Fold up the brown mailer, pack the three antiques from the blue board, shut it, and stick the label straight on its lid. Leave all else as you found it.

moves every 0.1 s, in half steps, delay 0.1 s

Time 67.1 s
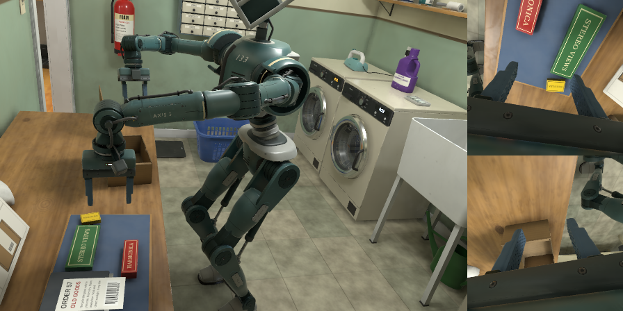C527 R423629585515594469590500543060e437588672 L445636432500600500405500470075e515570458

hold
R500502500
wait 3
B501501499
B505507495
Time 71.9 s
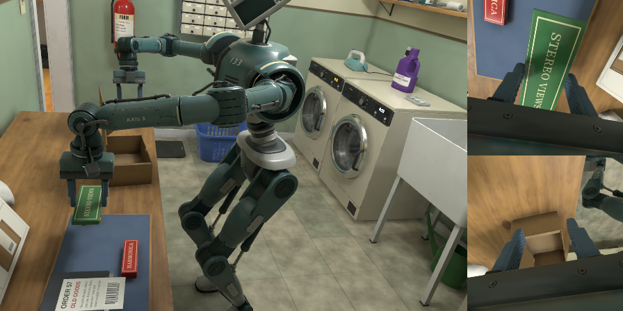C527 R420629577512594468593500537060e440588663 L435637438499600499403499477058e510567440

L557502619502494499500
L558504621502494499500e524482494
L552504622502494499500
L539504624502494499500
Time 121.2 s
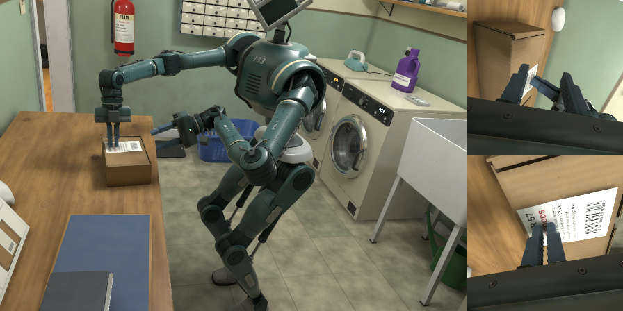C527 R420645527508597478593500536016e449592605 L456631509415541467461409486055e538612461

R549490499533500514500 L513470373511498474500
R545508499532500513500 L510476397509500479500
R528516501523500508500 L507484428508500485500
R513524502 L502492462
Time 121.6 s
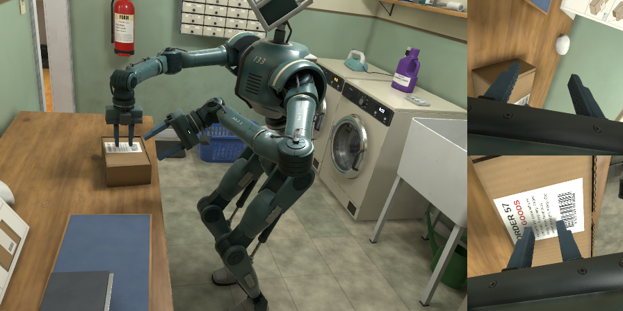C527 R429646526500600500593500537032e452589598 L458626486423557470447418479070e555598452

R504526500503500501500
R500518500
R500508500
R498492505
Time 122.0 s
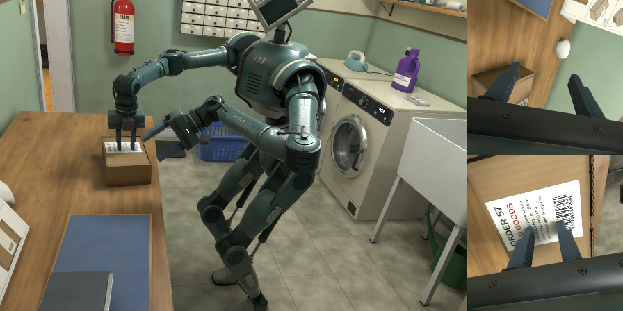C527 R429648527499600500593501536032e452590597 L458625486423557470447418479070e556597452

R494478514
R487482530
R485500540
R488520529 L500500500
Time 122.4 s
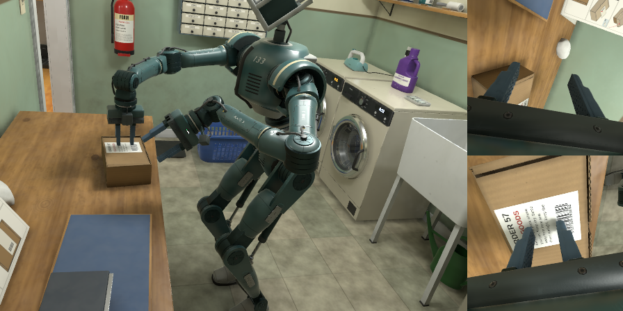C527 R427646532500600500593500537032e449589603 L458625486424557470447418479070e556597452

R497528511
R501520502
hold
hold
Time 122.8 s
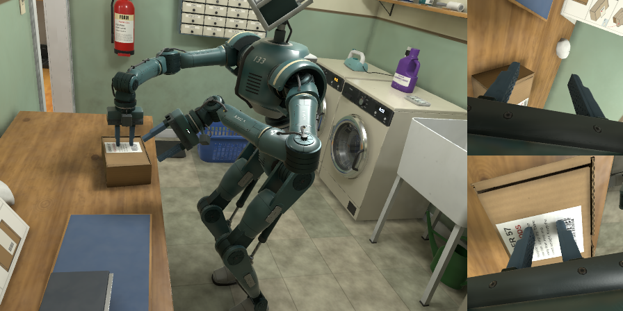C527 R426648534499600499593501536032e449591605 L458625486423557470447418479070e556597452

hold
hold
hold
L498502496
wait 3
R499486507498500496500e493486508
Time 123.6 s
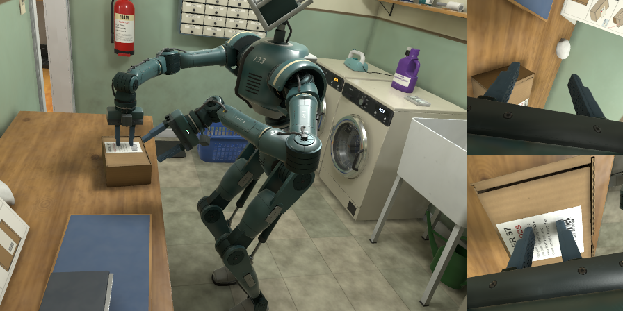C527 R426648534499600499593501536032e449591605 L458626486423557470447418479070e556597452

R496458518494500494538
R490426540488500495500
R489416565485500492500
R487426591485500492500
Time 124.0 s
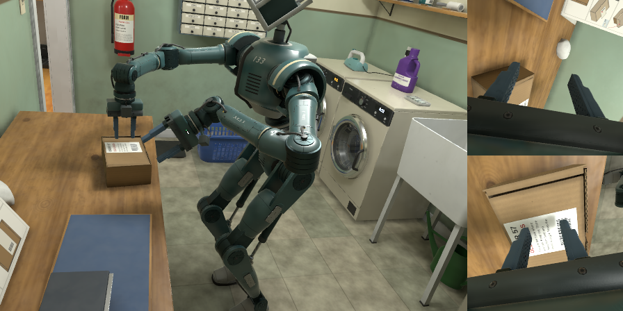C527 R425637540502600493593501537051e445586618 L458626485424557470447418479070e556597452

R487440607485500492500
R488448613485500492500
R488452609485500492500e508488621
R490462587487500493500e512492589
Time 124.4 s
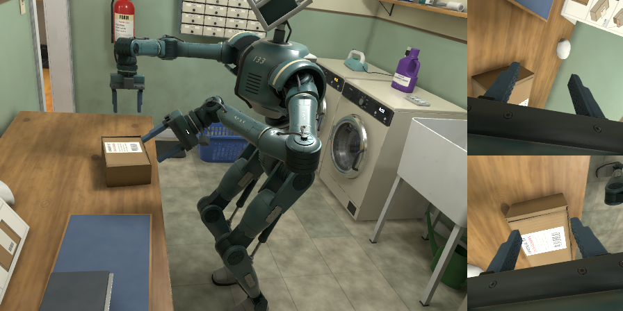C527 R422624562506598481593501536070e444584644 L458626485423557470447418479070e556596452

R494474560493500495500e511494558
R498488530
R498496510499500498500
hold
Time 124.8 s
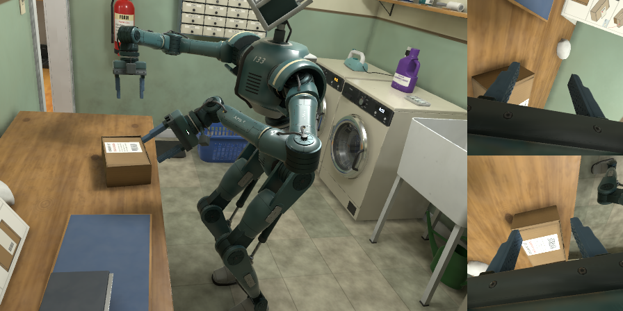C527 R421619573509597476593500536070e445583653 L458626485424557470447418479070e556597452

hold
R500500500
hold
hold
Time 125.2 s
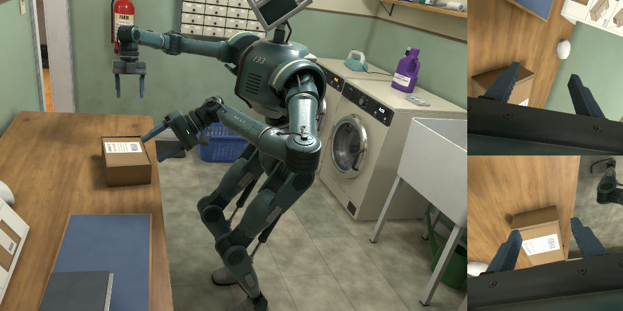C527 R421619573509597476593500536070e445583653 L458626485424557470447418479070e556597452

hold
hold
hold
hold
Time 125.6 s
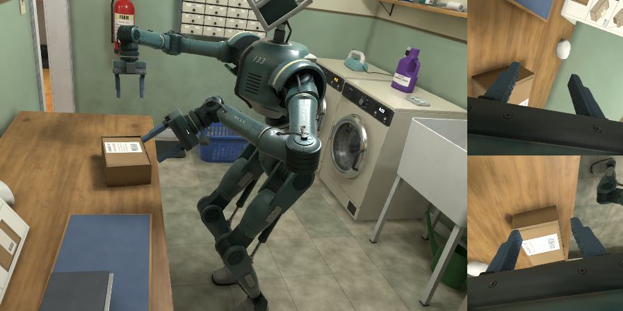C527 R421619573509597476593500536070e445583653 L458626485424557470447418479070e556597452

done
